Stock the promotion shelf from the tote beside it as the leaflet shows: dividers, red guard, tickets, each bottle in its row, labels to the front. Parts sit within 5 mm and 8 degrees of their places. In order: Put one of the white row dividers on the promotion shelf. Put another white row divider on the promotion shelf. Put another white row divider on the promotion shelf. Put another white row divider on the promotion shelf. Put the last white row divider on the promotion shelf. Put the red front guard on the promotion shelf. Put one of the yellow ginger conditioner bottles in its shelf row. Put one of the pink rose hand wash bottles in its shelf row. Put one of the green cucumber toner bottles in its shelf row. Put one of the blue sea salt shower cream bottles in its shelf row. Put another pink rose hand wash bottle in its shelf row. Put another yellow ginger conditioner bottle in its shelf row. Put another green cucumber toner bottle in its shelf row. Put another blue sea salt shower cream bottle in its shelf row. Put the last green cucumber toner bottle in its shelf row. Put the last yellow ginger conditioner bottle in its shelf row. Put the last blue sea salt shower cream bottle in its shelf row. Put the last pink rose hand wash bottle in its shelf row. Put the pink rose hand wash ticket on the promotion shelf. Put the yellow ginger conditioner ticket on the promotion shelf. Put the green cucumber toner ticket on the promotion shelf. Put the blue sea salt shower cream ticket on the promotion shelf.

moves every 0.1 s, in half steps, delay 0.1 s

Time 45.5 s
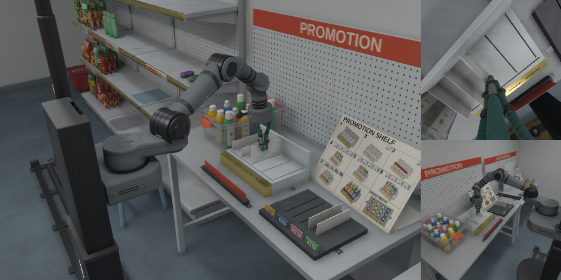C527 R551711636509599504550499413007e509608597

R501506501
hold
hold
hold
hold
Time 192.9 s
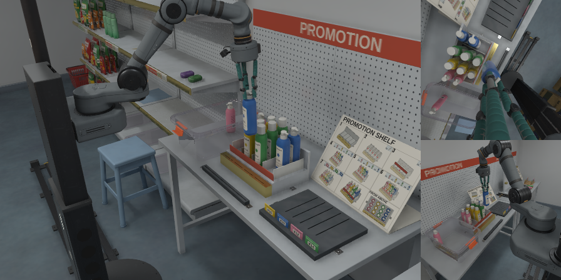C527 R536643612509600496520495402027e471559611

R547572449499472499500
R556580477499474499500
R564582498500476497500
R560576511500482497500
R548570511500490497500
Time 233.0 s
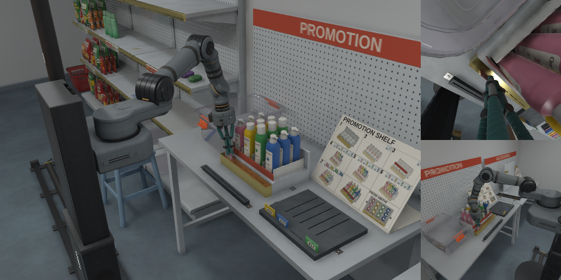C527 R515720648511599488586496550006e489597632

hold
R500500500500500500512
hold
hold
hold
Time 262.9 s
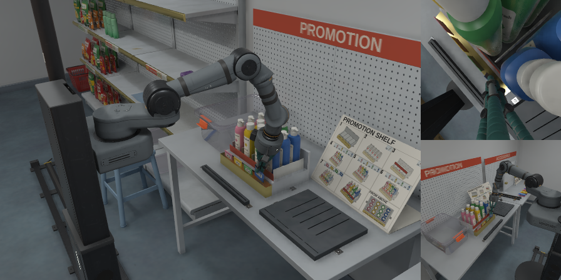C527 R542716601483593533586498550006e526596569

R493506496
R491506494
R493506493
R497508494
R503510497
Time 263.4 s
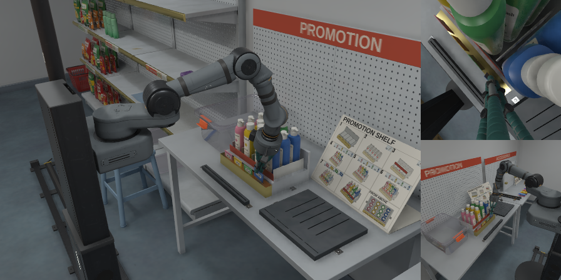C527 R542716600483593533586498550006e526596569

R506508497499500501500
R506506497497500497500
R503506500494500494500
R501508504490500493500
R501510504489500494500
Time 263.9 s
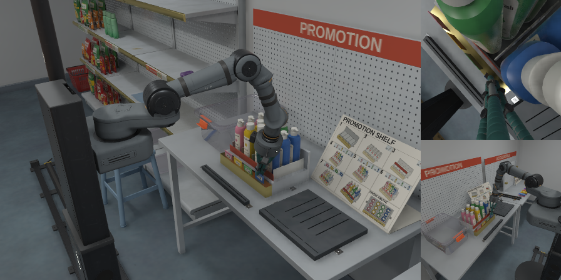C527 R542719600485595529587498550006e526597571

R500510506491500494500
R500510503494500494500
R500508503496500496500
R500506503
hold
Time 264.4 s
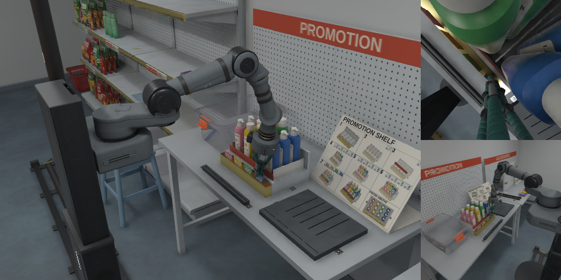C527 R542720601489597523587498550006e525596576

R501506501
hold
R501500501500500500500
hold
hold
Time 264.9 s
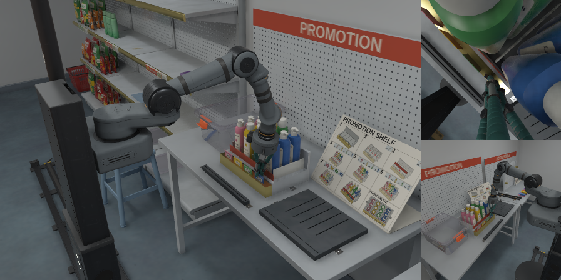C527 R542720601489597522586499550006e525596576

hold
hold
R501502501500500500512
hold
hold
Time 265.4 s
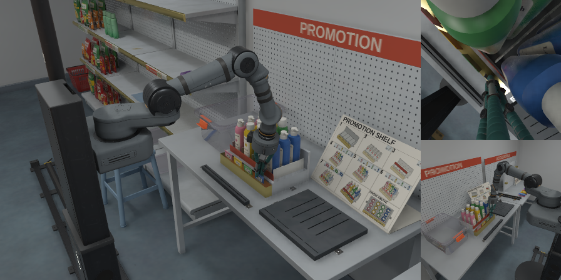C527 R542720601489597522586499550013e525597576

hold
R499498499
hold
R500492500
R500480500
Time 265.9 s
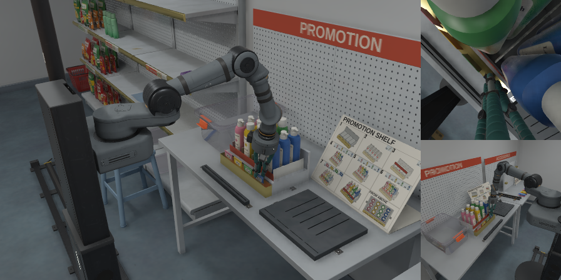C527 R542720601489597522586498550018e525596576

R490466496501500501506
R474452486
R459442474499500499517
R446440467
R439438463491498497528
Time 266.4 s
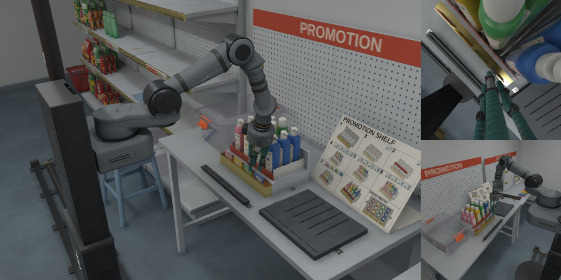C527 R532705595490597522587497550039e519581572

R442436463482498493500
R444438468476500490529
R452446472476500490500
R463458478479500493519
R474470483483500495500
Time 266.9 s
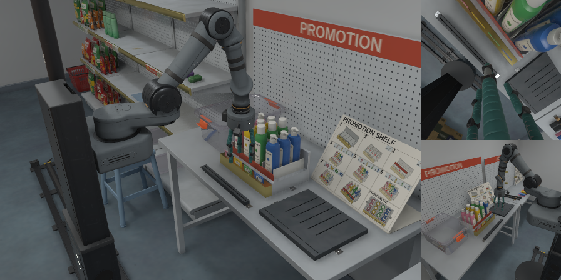C527 R520690588499600504586499550080e503562576

R486484489489500497500
R496494496
R500500500497500500500
hold
hold
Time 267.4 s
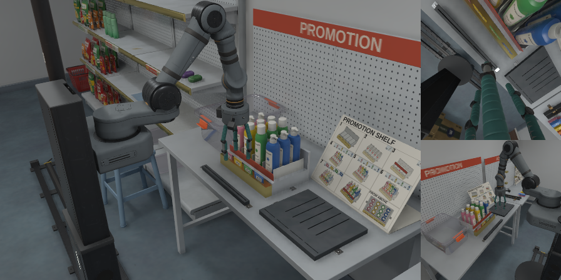C527 R519689587500600500586500550080e499560578

hold
hold
hold
hold
hold
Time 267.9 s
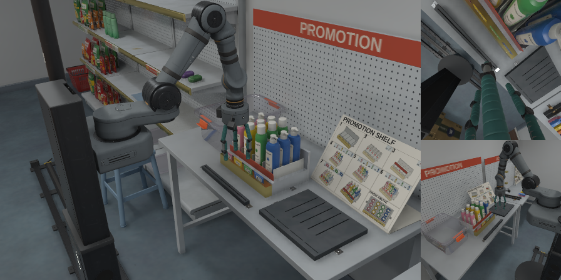C527 R519689587500600500586500550080e499560578

hold
hold
hold
hold
hold
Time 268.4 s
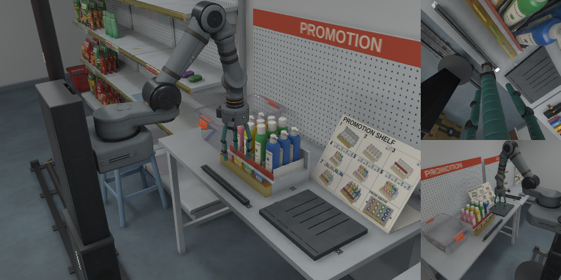C527 R519689587500600500586500550080e499560578

done
